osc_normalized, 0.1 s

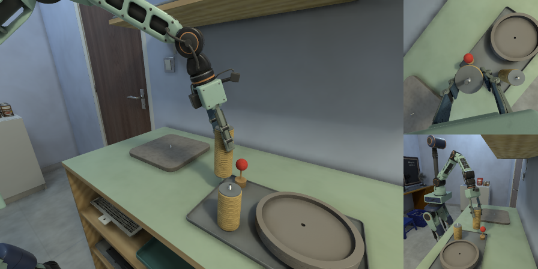R 551 -388 1023, 27 -21 -94, -60 -80 0, 56. Base. Camera 96 -641 1232, 75 56 -35, 59 -80 -1

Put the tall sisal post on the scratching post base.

[0.050, 0.156, 0.015, -0.004, -0.001, 0.110, 0.33, 0.000, 0.000, 0.000]
